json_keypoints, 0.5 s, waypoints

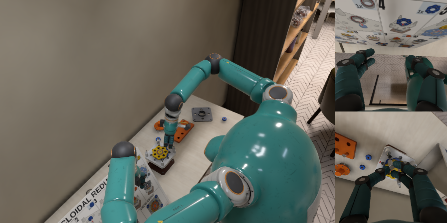R 385 9 144, 6 10 -99, -50 86 5, 2, tips 0 -10 146, 12 12 147, -12 5 146. L 313 322 218, -2 0 -100, 0 -100 0, 73, tips 0 46 146, 12 -44 147, -12 -45 147. Base. Camera -83 642 1082, 43 -59 -69, -82 -58 -2
{"right": {"points": [377.4, -2.8, 263.7, 390.5, -0.5, 143.9, 379.5, 18.3, 145.1], "thumb": [0.0, -10.4, 145.6], "index": [11.5, 11.5, 147.4], "middle": [-11.5, 5.5, 145.8]}, "left": {"points": [314.9, 322.4, 338.3, 312.9, 275.7, 218.4, 313.2, 368.9, 218.2], "thumb": [0.0, 45.9, 145.6], "index": [11.5, -44.2, 147.1], "middle": [-11.5, -44.6, 146.7]}, "base": [0.0, 0.0, 0.000]}

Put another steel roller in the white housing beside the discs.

{"right": {"points": [377.2, -3.0, 255.7, 389.6, 1.1, 136.0, 379.5, 18.3, 137.2], "thumb": [0.0, -6.5, 144.2], "index": [11.5, 6.3, 145.7], "middle": [-11.5, 5.9, 145.9]}, "left": {"points": [314.7, 322.0, 338.4, 312.8, 275.3, 218.5, 313.0, 368.3, 218.3], "thumb": [0.0, 45.6, 145.6], "index": [11.5, -44.6, 147.1], "middle": [-11.5, -44.5, 146.8]}, "base": [-0.1, 0.2, 0.000]}
